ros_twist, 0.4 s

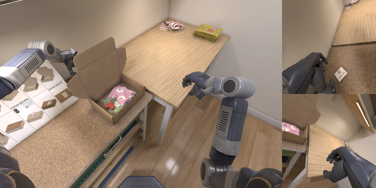R 520 -225 954, 23 9 -97, 91 34 24, 30, tips 14 24 124, 21 69 125, 4 69 126, -13 70 121, -28 72 109. L 691 369 927, 0 -7 -100, -100 -1 0, 36, tips 15 -12 112, 15 -82 113, 6 -44 74, -10 -40 66, -22 -39 60. Base. Head 0 51. Camera 110 1 1427, 63 0 -78, 0 -100 0

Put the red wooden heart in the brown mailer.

right_twist: {linear: {x: -0.001, y: 0.000, z: 0.001}, angular: {x: 0.00, y: 0.00, z: 0.00}}
right_gripper: {position: 0.030}
right_thumb: {thumb_x: 0.000, thumb_y: 0.000, thumb_z: 0.000}
right_index: {index_x: 0.000, index_y: 0.000, index_z: 0.000}
right_middle: {middle_x: 0.000, middle_y: 0.000, middle_z: 0.000}
right_ring: {ring_x: 0.000, ring_y: 0.000, ring_z: 0.000}
right_little: {little_x: 0.000, little_y: 0.000, little_z: 0.000}
left_twist: {linear: {x: 0.031, y: -0.005, z: -0.141}, angular: {x: -0.01, y: 0.01, z: 0.49}}
left_gripper: {position: 0.035}
left_thumb: {thumb_x: 0.000, thumb_y: 0.000, thumb_z: 0.000}
left_index: {index_x: 0.000, index_y: 0.000, index_z: 0.000}
left_middle: {middle_x: 0.000, middle_y: 0.000, middle_z: 0.000}
left_ring: {ring_x: 0.000, ring_y: 0.000, ring_z: 0.000}
left_little: {little_x: 0.000, little_y: 0.000, little_z: 0.000}
cmd_vel: {linear: {x: 0.000, y: 0.000}, angular: {z: 0.000}}
head: {pan: 0.00, tilt: 0.00}
